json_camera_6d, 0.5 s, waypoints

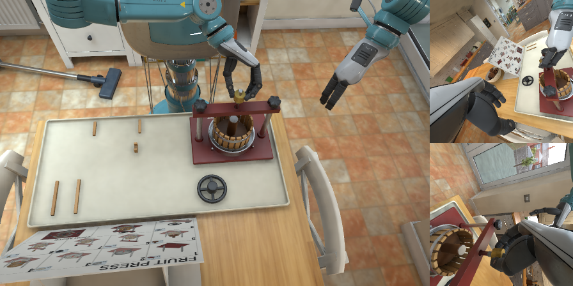R 63 -128 788, -8 90 43, 100 9 1, 20, tips 15 30 124, 22 64 125, 4 66 125. L 272 -113 706, -6 48 88, 63 -66 41, 40, tips 15 -20 125, 22 -74 126, 4 -74 126. Base. Camera 860, 6 -48 -88
{"right": {"position": [0.063, -0.128, 0.788], "rotation": [0.032, -0.428, 0.903, 0.996, 0.090, 0.008], "gripper": 0.020, "thumb": [0.015, 0.030, 0.124], "index": [0.022, 0.064, 0.125], "middle": [0.004, 0.066, 0.125]}, "left": {"position": [0.272, -0.113, 0.706], "rotation": [-0.774, -0.578, 0.259, 0.630, -0.662, 0.407], "gripper": 0.040, "thumb": [0.015, -0.020, 0.125], "index": [0.022, -0.074, 0.126], "middle": [0.004, -0.074, 0.126]}, "base": [0.000, 0.000, 0.000]}

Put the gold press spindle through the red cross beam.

{"right": {"position": [0.061, -0.115, 0.811], "rotation": [0.032, -0.427, 0.904, 0.996, 0.090, 0.008], "gripper": 0.006, "thumb": [0.020, 0.061, 0.111], "index": [0.020, 0.044, 0.118], "middle": [0.004, 0.055, 0.121]}, "left": {"position": [0.272, -0.113, 0.706], "rotation": [-0.774, -0.578, 0.259, 0.630, -0.662, 0.407], "gripper": 0.039, "thumb": [0.016, -0.020, 0.124], "index": [0.021, -0.075, 0.125], "middle": [0.003, -0.075, 0.125]}, "base": [0.000, 0.001, 0.000]}
